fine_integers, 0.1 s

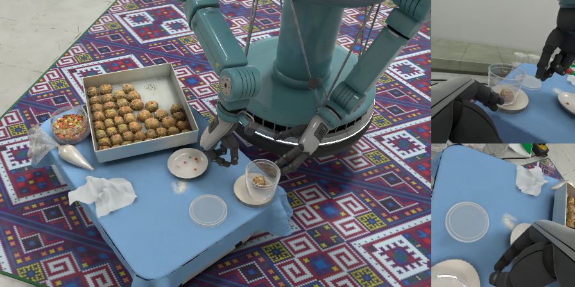R 427 -108 78, -10 41 -91, 23 -88 -42, 0, tips 15 39 124, 16 56 125, 6 44 71. L 325 -9 38, 12 -76 -64, -99 -16 0, 95, tips 15 8 124, 21 -102 125, 4 -102 126. Camera 1102 39 851, -67 -18 -72, -28 96 2
42653,-10796,7831,-26843,-3513,721,0,1496,3850,12407,1607,5597,12517,627,4395,7115,32525,-921,3838,18475,-15763,8724,9530,1460,835,12409,2147,-10210,12545,397,-10180,12551

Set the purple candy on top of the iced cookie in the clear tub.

42708,-10790,8819,-26721,-5440,986,0,1504,3982,12429,1600,5473,12499,622,4393,7102,32518,-917,3834,18478,-15764,8719,9521,1462,845,12461,2152,-10223,12571,403,-10119,12543
